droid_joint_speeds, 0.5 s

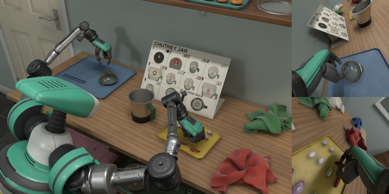R joints 141 51 -100 98 70 -109 106, 627 -303 24, 1 0 -100, 39 -92 0, 1, tips 17 34 106, 19 56 107, 7 43 68, -10 41 60, -21 40 54. L joints 139 59 -81 64 115 -94 -40, 630 367 131, -2 0 -100, -59 80 1, 16, tips 15 -25 124, 15 -68 125, 6 -44 74, -10 -40 66, -21 -39 60. Torso joints 36. Base. Camera -91 -828 878, 53 62 -58, 76 -65 0

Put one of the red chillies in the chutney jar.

[0.19, -0.31, 0.18, 0.04, 0.23, 0.00, -0.28, 1.00, 0.002, 0.007, -0.002, 0.002, -0.006, -0.001, 0.000, 0.002, -0.007, -0.002, 0.003, -0.005, -0.001, 0.003, -0.005, -0.01, 0.00, 0.00, 0.00, 0.00, 0.00, 0.00, 0.84, 0.000, 0.000, 0.000, 0.000, 0.000, 0.000, 0.000, 0.000, 0.000, 0.000, 0.000, 0.000, 0.000, 0.000, 0.000, 0.002, 0.000, 0.000, 0.000]
